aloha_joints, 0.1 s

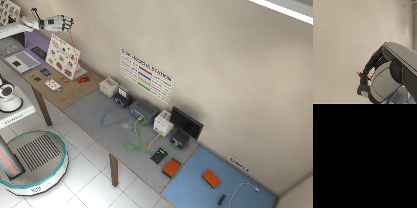R joints -12 -20 115 105 -41 -40, 656 4 647, 84 7 -54, 41 -74 53, 0, tips 25 52 154, 26 77 157, 9 64 89, -14 61 79, -31 59 72. Torso joints 564. Base. Camera -63 -1500 1550, 53 43 -73, 71 -70 11
[-0.215, -0.354, 2.000, 1.841, -0.714, -0.698, 0.00, 0.025, 0.052, 0.154, 0.026, 0.077, 0.157, 0.009, 0.064, 0.089, -0.014, 0.061, 0.079, -0.031, 0.059, 0.072, 0.564, 0.000, 0.000, 0.000]

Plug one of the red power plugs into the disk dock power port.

[-0.215, -0.354, 2.000, 1.842, -0.715, -0.699, 0.00, 0.027, 0.064, 0.147, 0.028, 0.067, 0.151, 0.009, 0.064, 0.089, -0.014, 0.062, 0.078, -0.031, 0.059, 0.072, 0.564, 0.000, 0.000, 0.000]
